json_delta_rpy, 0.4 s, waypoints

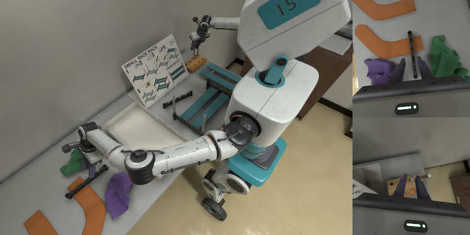R 689 -399 124, 39 -15 -91, -36 -93 0, 30. L 507 633 98, 4 41 -91, 100 -8 0, 42. Base. Camera -21 598 960, 39 -43 -81, -76 -65 -2

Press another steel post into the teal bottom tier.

{"right": {"position": {"x": 1.7, "y": -0.2, "z": -2.0}, "rotation": {"roll": 0.0, "pitch": -0.2, "yaw": 0.0}, "grip": 0.00}, "left": {"position": {"x": -0.3, "y": 0.0, "z": -0.1}}, "base": {"forward": -0.1, "left": 0.0, "turn_left": 0.0}}
